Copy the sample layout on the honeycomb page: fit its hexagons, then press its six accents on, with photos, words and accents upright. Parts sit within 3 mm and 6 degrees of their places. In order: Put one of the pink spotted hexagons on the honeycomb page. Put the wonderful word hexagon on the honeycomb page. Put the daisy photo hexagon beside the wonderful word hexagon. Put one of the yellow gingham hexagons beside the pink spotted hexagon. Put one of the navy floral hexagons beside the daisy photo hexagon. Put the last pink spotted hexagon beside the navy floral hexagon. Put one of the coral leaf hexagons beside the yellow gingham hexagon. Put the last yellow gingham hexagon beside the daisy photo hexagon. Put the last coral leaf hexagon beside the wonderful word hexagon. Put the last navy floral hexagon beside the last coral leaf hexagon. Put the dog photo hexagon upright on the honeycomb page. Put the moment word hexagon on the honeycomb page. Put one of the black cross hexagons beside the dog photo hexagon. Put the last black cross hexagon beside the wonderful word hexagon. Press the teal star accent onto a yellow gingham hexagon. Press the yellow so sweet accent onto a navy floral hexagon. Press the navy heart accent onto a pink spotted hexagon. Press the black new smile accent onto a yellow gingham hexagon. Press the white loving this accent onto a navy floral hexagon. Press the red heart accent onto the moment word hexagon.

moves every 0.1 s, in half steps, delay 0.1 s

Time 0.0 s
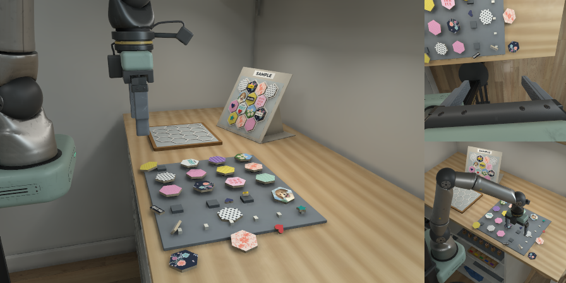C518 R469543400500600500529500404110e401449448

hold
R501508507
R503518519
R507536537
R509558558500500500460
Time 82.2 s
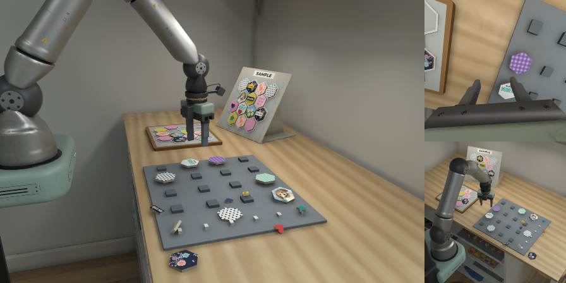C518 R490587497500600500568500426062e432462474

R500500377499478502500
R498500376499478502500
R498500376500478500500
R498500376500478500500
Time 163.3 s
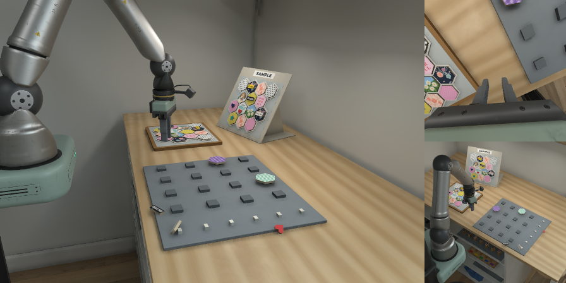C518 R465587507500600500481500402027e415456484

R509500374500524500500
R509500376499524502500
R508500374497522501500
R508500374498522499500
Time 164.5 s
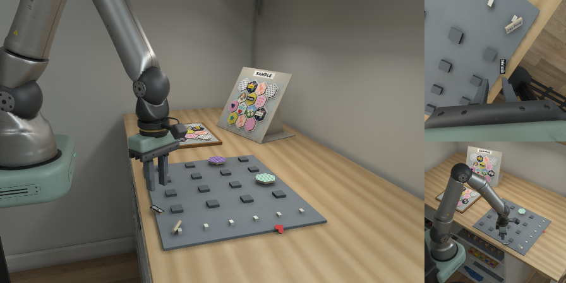C518 R470590429500600501435500424027e424457456

R503528477498510499500
R500518494
hold
hold
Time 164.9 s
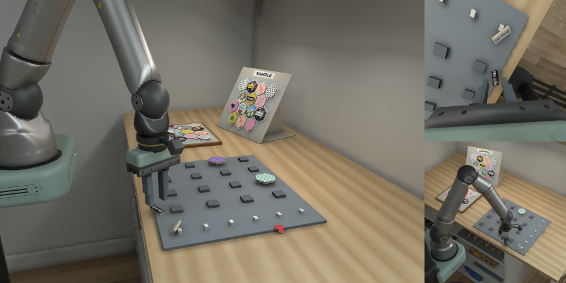C518 R470595424500600500431500428027e430460453

hold
R500510500
R500520500
R500522500
R502518501
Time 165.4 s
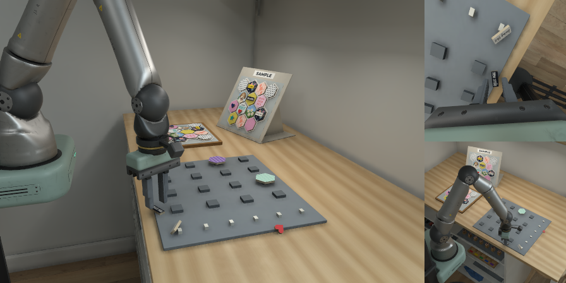C518 R470597424500600500431500428027e432461452

R500512500
R500508500
hold
hold
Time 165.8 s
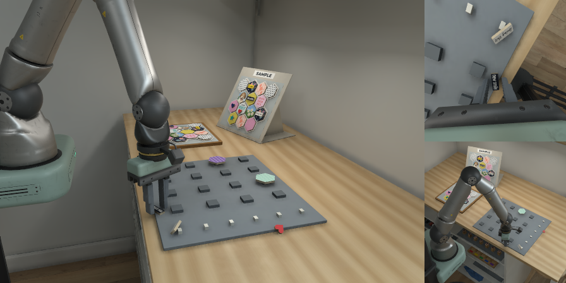C518 R470600424500600500431500428027e434463451

R501500498500500500489
hold
R500500500
R499498502500500500492
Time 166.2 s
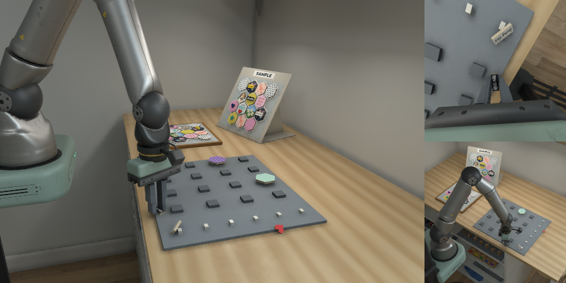C518 R471600424500600500431500428016e434463451

hold
R500500500
hold
R500500500500500500494
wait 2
R500482500
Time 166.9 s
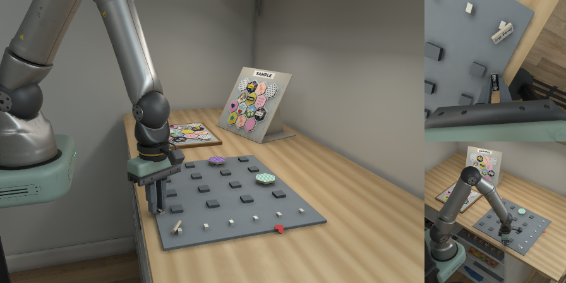C518 R470600424500600500431500428014e434463451

R501462507500498500500
R501448539500484500500
R504446575500466500500
R504460603500452500500
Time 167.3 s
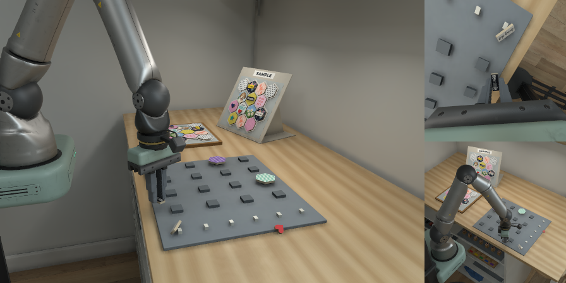C518 R471593428500600500435500424014e428459455

R506480619502442501500
R506494625502438501500
R506500625500438500500
R508502626500440500500
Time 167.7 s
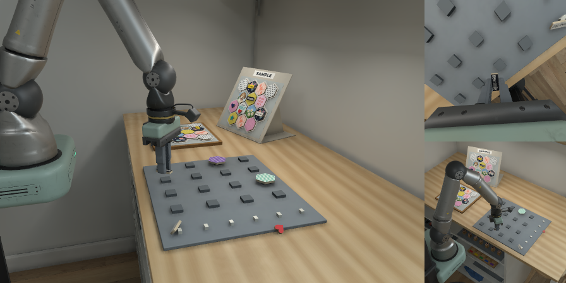C518 R472587453500600500472500404014e420455463

R507500628500440500500
R506500625500440500500
R506500625502440501500
R508500626502438501500
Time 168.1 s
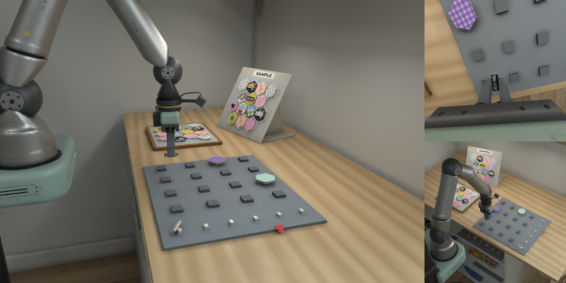C518 R473587481500600499519499402014e420455472

R508500626500438500500
R505500627500440500500
R506500625502440501500
R508500626502440501500
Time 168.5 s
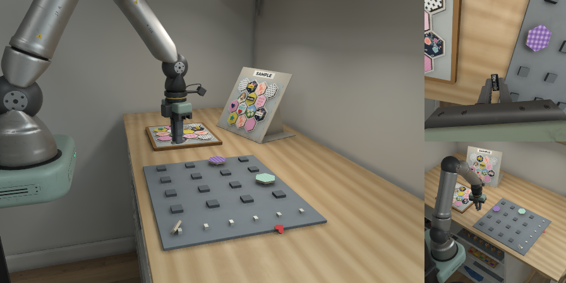C518 R474587510500600499562499422014e423459481

R508500626501440498500
R506500625501438498500
R506500625502438501500
R508504626502440501500
